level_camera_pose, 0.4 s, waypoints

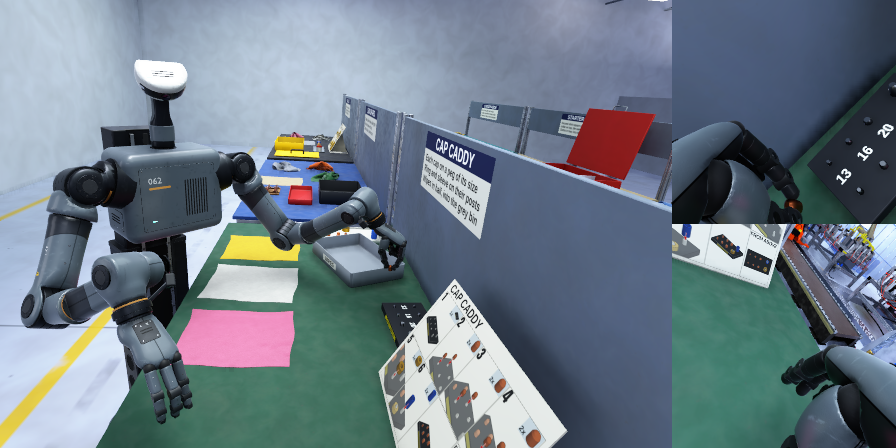R -277 535 581, 0 100 0, 74 0 -67, 96, tips 17 -13 122, 29 106 123, 6 107 125, -18 107 121. L 206 523 1139, -1 100 0, -100 -1 9, 0, tips 16 -34 123, 24 -57 125, 6 -45 64, -14 -43 56. Base. Camera 665, 2 33 94, 100 -6 0
R431634395500600500574500433096t500500500i500500500m500500500r500500500 L551631535499600500400499509000t500500500i500500500m500500500r500500500 B500500500

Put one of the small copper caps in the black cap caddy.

L562635530495600502401495510000t503492498i499508497
